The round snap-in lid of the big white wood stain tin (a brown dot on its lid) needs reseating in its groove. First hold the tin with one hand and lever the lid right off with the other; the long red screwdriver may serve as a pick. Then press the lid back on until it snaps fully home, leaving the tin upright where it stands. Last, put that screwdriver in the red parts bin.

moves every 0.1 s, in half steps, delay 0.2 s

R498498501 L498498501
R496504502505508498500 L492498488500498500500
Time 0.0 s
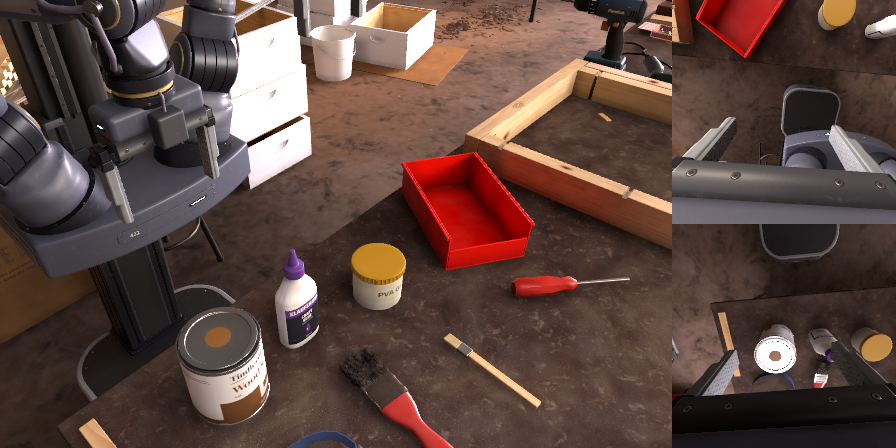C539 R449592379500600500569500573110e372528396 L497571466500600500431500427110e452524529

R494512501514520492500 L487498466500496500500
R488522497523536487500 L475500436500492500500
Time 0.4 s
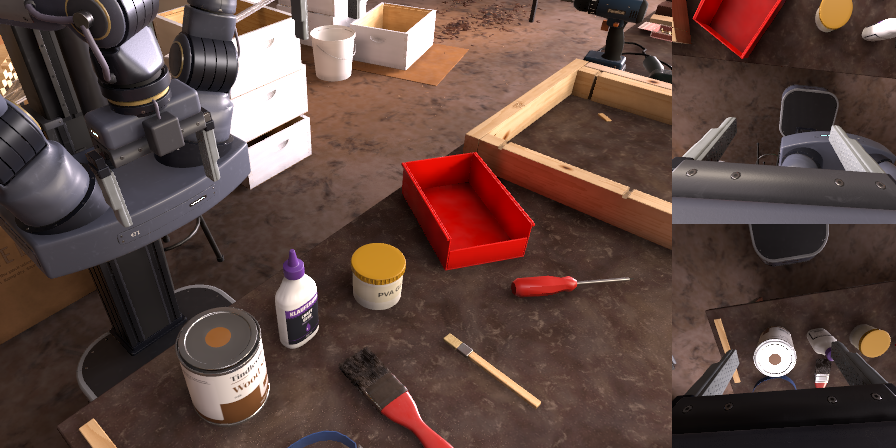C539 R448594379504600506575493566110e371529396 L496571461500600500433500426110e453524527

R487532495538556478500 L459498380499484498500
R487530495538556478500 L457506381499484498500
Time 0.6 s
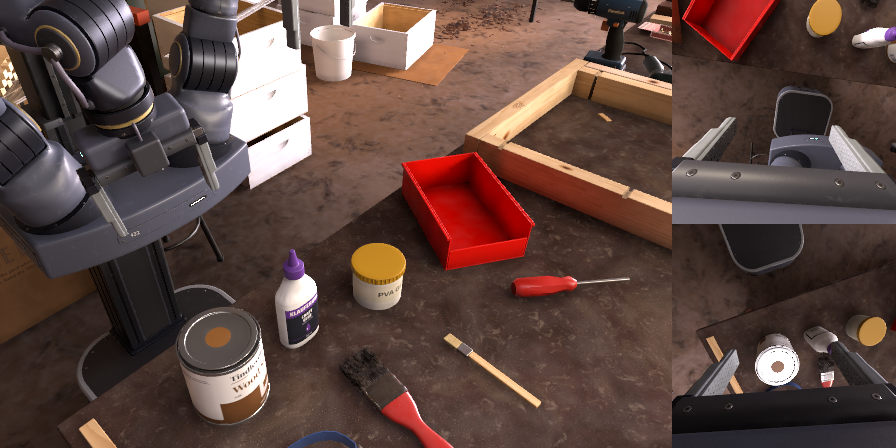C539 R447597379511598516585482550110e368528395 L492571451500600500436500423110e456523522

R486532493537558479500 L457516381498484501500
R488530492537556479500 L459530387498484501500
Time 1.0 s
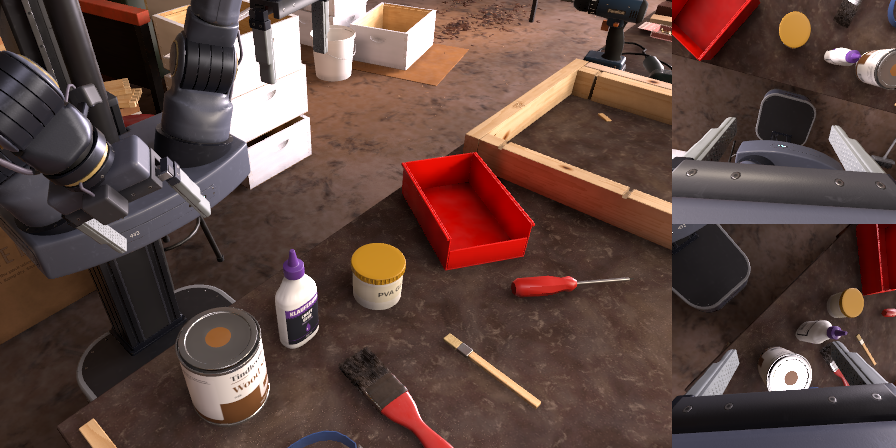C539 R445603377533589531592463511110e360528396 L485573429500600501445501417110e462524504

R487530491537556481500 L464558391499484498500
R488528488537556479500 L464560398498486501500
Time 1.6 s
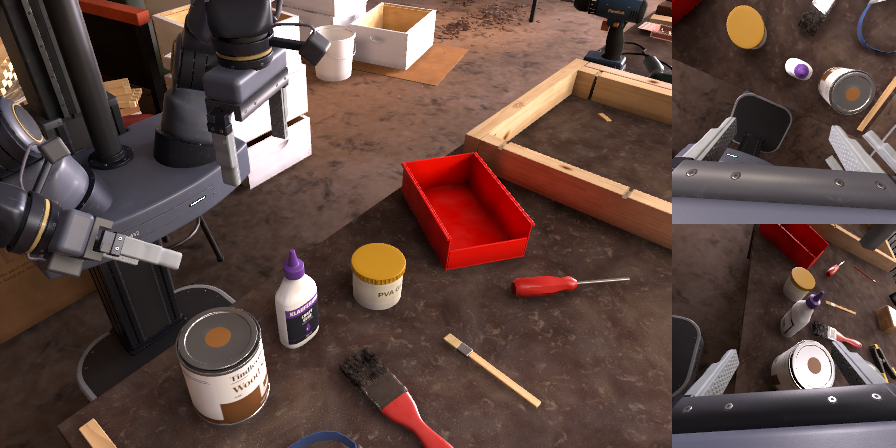C539 R441614373572563529565455439110e352529396 L472591393500600501460501408110e463532473

R485530482537558479500 L467570399500486500500
R485530481537558479500 L467566403499486498500
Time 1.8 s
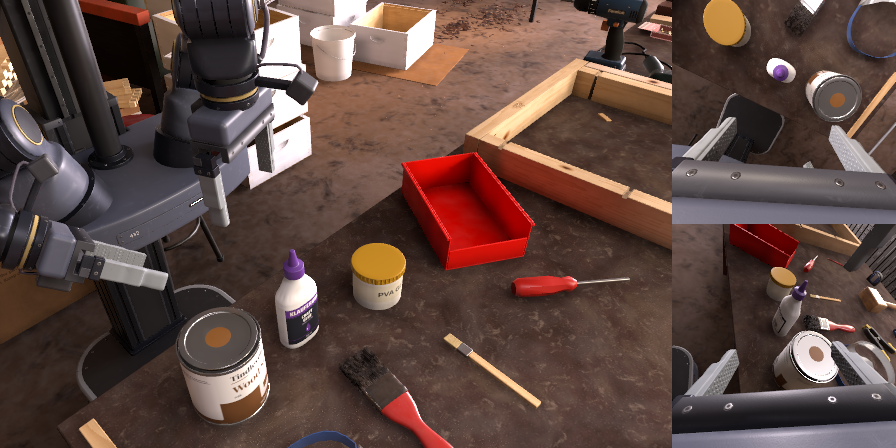C539 R440617371581554522548460422110e350529395 L469598383500600500465500406110e461537463

R485528482537554479500 L469560413497488499500
R485532481537556479500 L476550428498490501500
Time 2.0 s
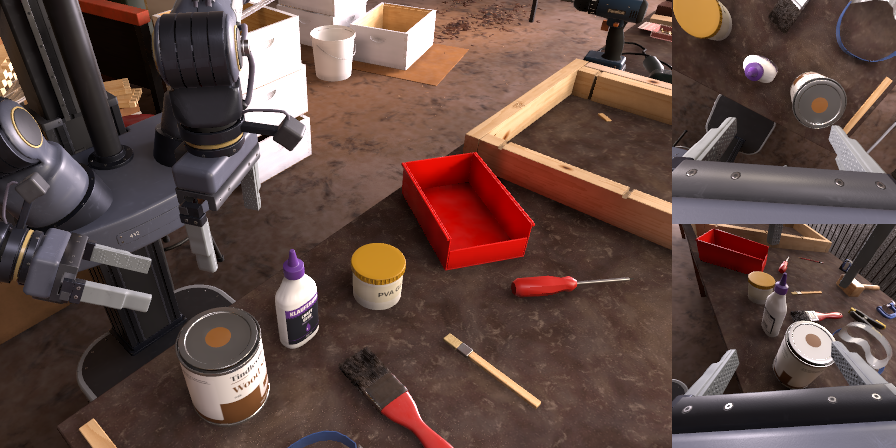C539 R438620369588546511527469409110e349531393 L465606372500600501470501405110e459545452

R486536480536554482500 L482536447498492501500
R492548482528544485500 L491518471
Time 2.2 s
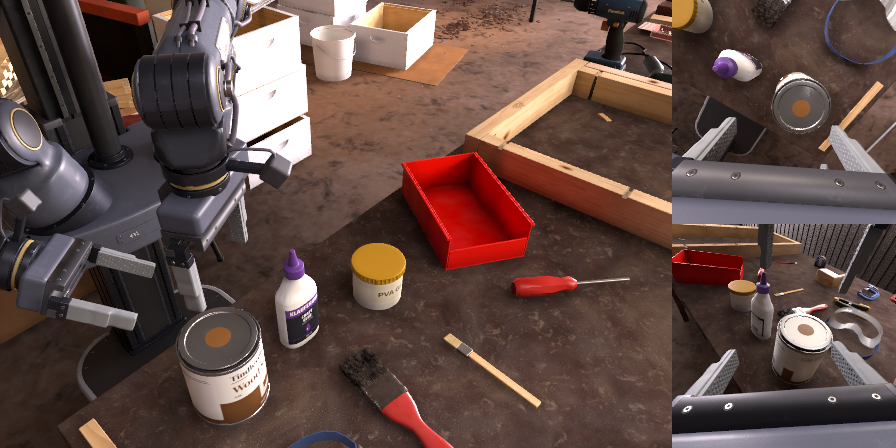C539 R436623367592538499507480402110e348533390 L462612363500600500474500403110e455553443

R502562486519530489500 L496506491
R509566491511518495500
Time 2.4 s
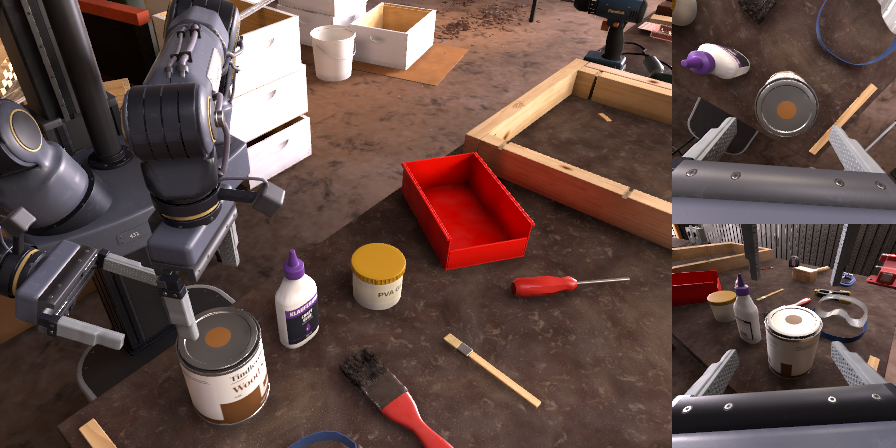C539 R435628365593533486488492401110e348536385 L461615358500600500476500403110e452562437

R514554496505508498500
R509532500
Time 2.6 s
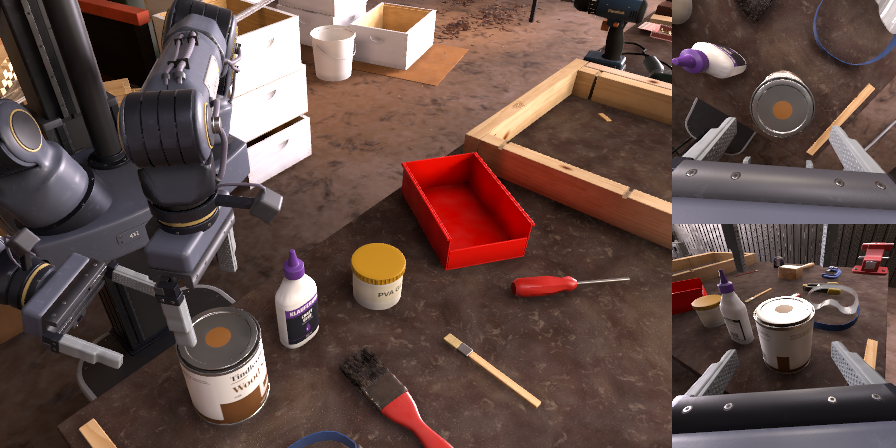C539 R436635364593531479479499402110e350542377 L460616357500600500477500403110e452564435

R504512500
R501500502
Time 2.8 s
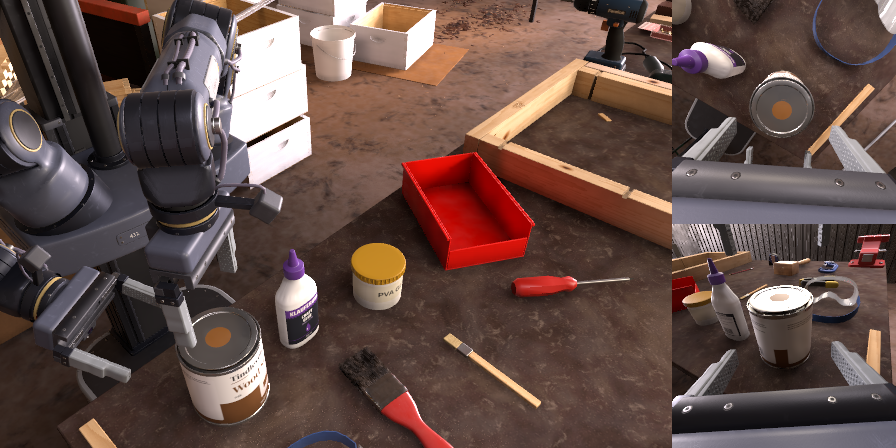C539 R437640363593531478477501403110e353548371 L460616357500600500476500403110e452564435

hold
hold
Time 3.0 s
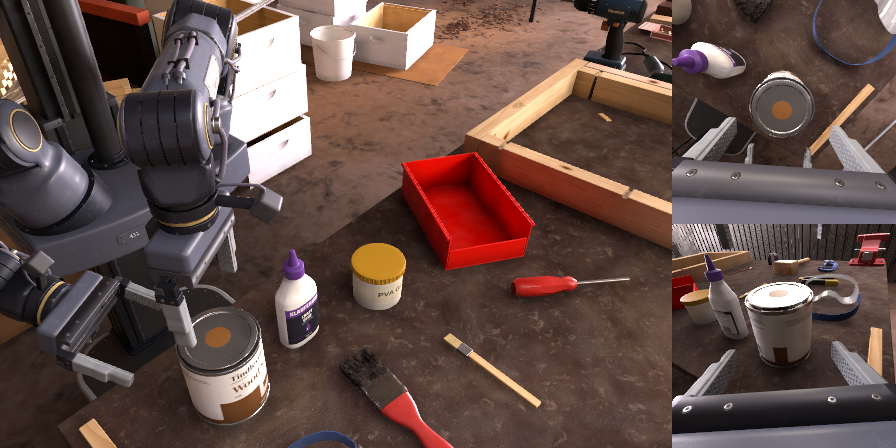C539 R437641363593531478477500403110e354550369 L460616357500600500476500403110e452564435

hold
hold
R500496504 L501498506
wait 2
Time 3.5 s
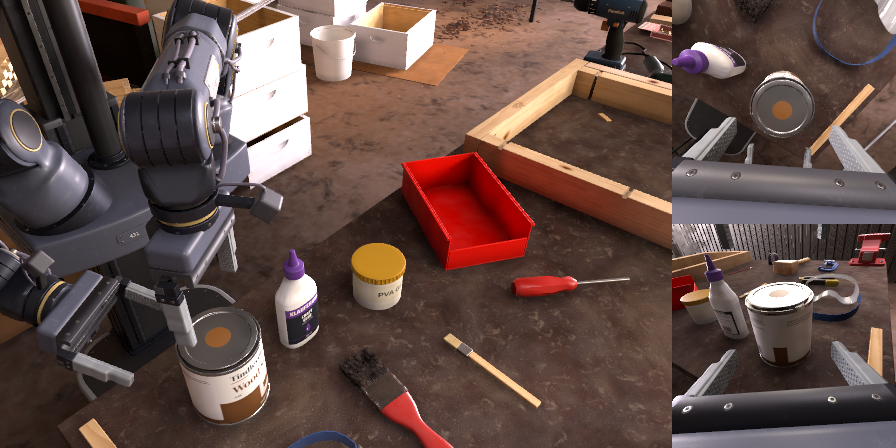C539 R437641363593531478477500403110e354550369 L460616357500600500476500403110e452564435

L500498504
hold
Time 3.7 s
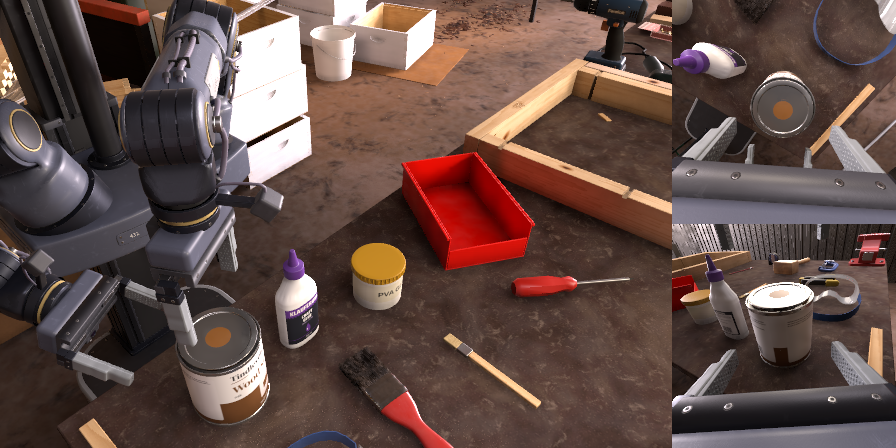C539 R437641363593531478477500403110e354550369 L461616358500600500476500403110e452563436

R503498503 L500500504
R519502498 L500506504
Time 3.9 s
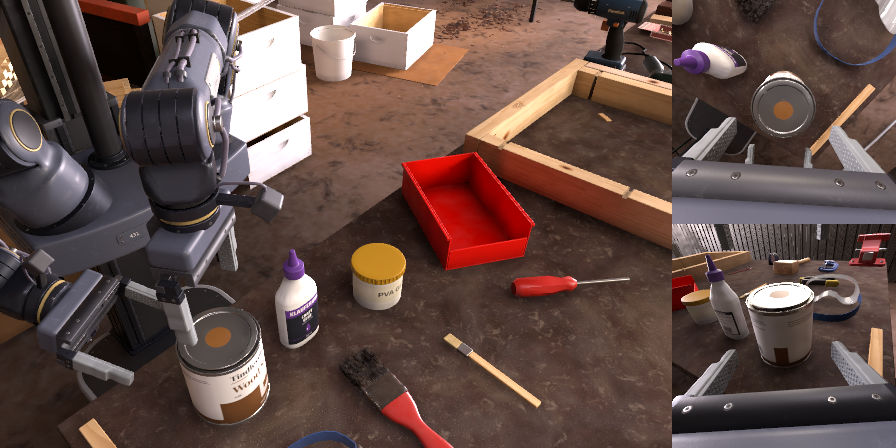C539 R437641363593531478477500403110e354550369 L461615358500600500476500403110e452563436

R537508494 L500514504
R558512491498500501500e533526476 L500522504
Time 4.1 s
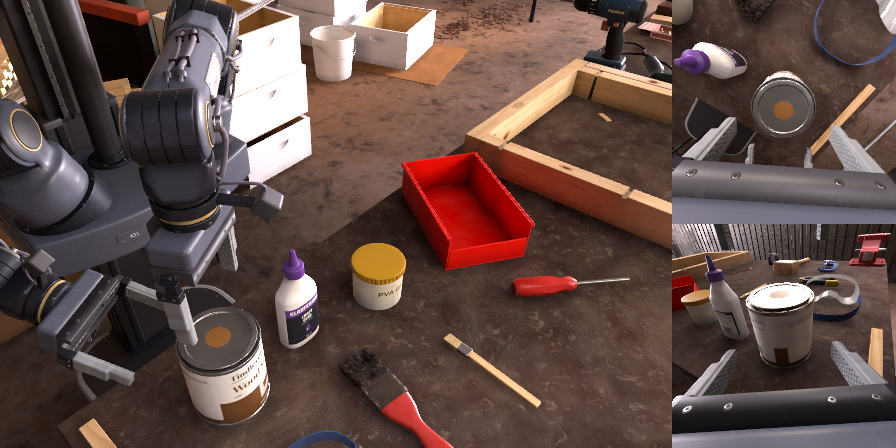C539 R438641363593531478477500403110e354550369 L461616358500600500476500403110e452563436

R565514488 L500526504
R559512491 L498530505
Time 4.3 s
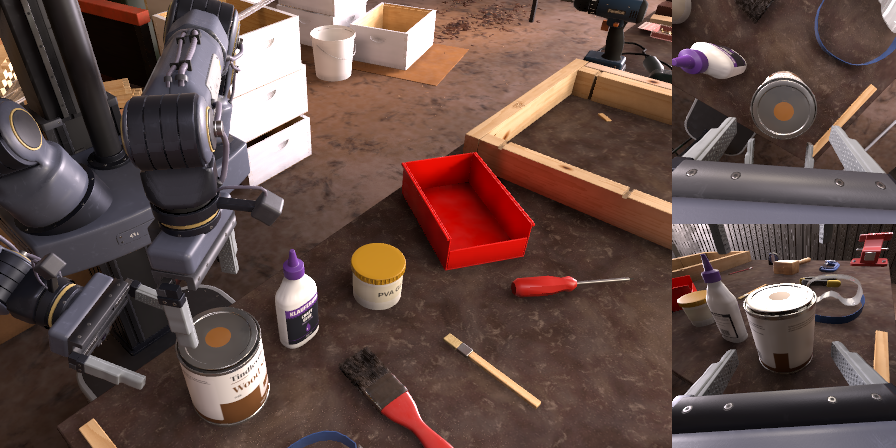C539 R442642362593531478477500403110e356551368 L461618358500600500477500403110e452563436

R549510493 L498530505
R541508494 L498526505500498500500
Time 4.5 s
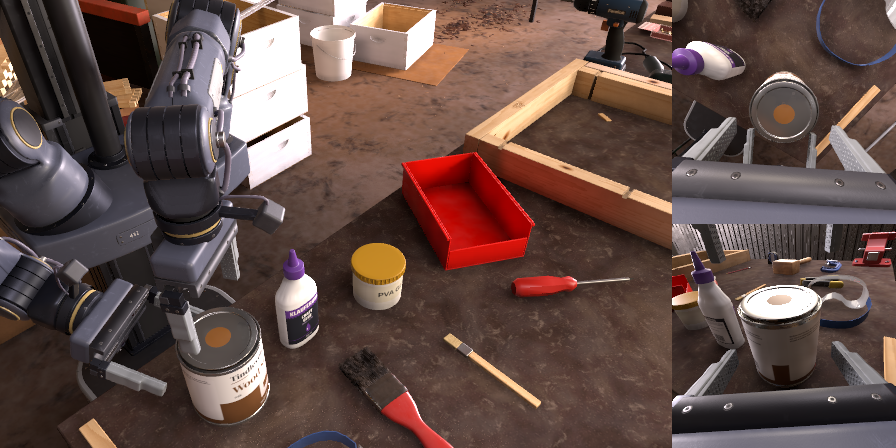C539 R449643360592531478477500403110e360554365 L461621358500600500477500403110e453562436

R537508494 L499520503
R536508492 L499518503
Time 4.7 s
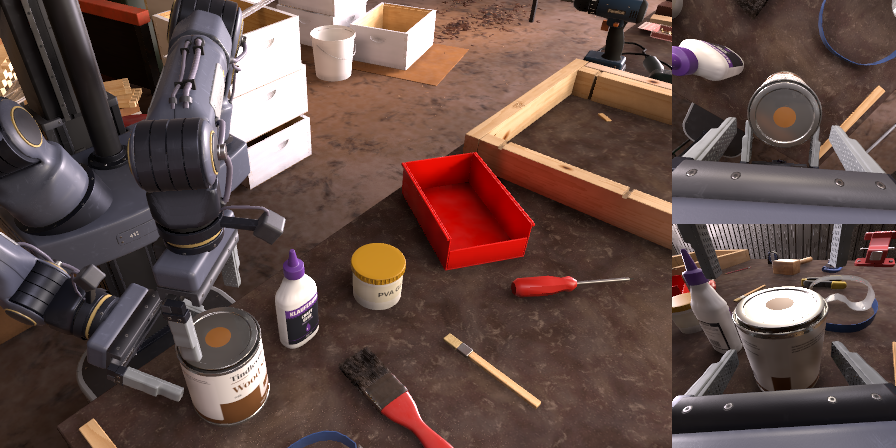C539 R454645360592531478477500403110e364556364 L460624358500600500477500403110e453562437

R536508492 L501518502
R533506496 L502514504
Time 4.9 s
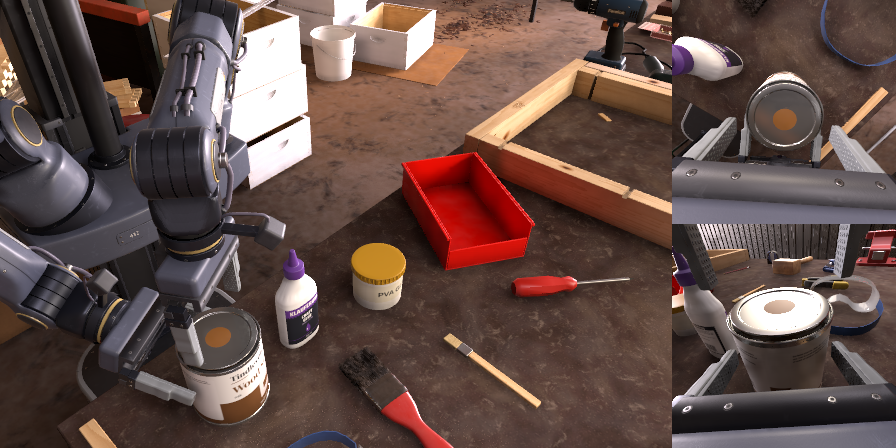C539 R458646359592531478477500403110e367558363 L460626358500600500477500403110e454563437

R527504497 L500512504
R517502499
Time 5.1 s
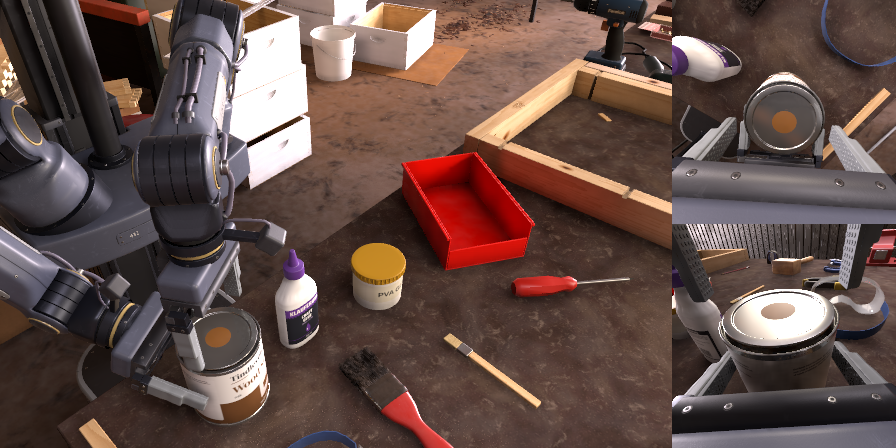C539 R461647357592531478477500403110e369560362 L460628358500600500477500403110e454563436

hold
hold
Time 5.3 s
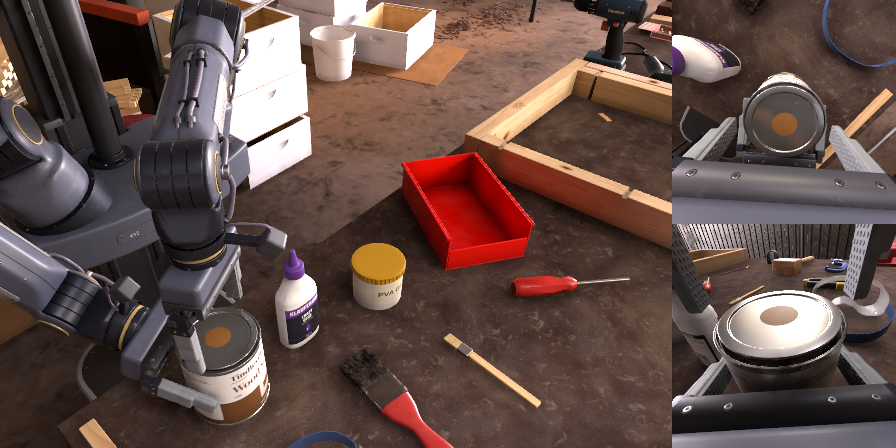C539 R464647357592531478477500403110e372561362 L460629358500600500477500403110e454563436

R499498503500500500478
hold
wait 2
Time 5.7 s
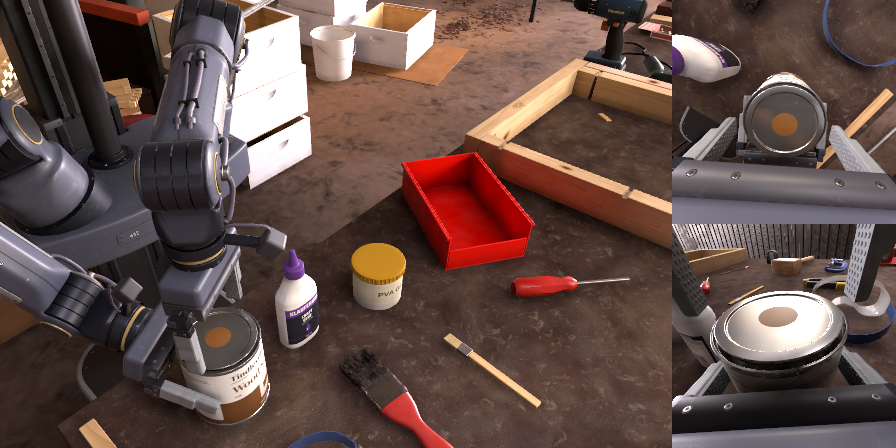C539 R464647357592531478477500403110e372561362 L460629358500600500477500403110e454563436

hold
hold
